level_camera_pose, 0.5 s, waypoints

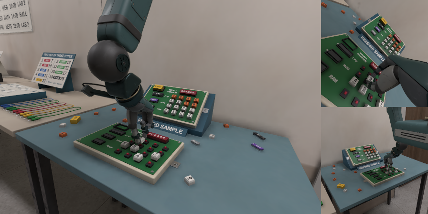R -43 216 410, 5 100 -2, 49 0 87, 7, tips 15 31 124, 16 61 125, 7 44 73. Base. Camera 272, 2 29 96, 100 -5 0
R489554352505600498549500587007t500500500i500500500m500500500 B500500500

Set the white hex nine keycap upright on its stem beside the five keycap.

R489556353504600498549500587004t500502500i500499500
